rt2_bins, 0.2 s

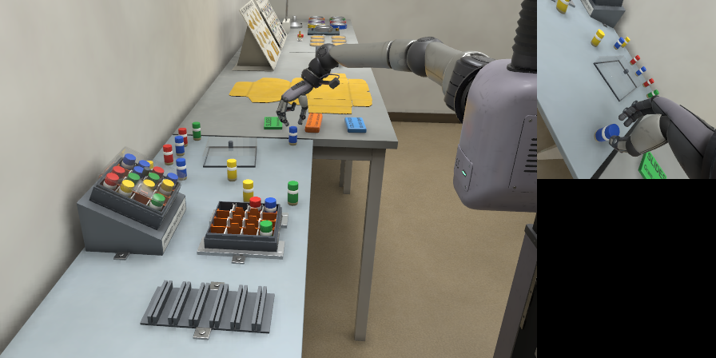R 423 -586 69, 0 1 -100, 97 25 0, 26, tips 12 20 105, 20 59 105, 5 59 105, -8 34 55. Base. Camera 367 752 533, 9 -90 -43, -100 -9 0

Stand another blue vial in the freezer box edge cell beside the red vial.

0 128 128 123 127 128 129 173 128 128 128 128 128 128 128 128 128 128 128 128 128 128 128
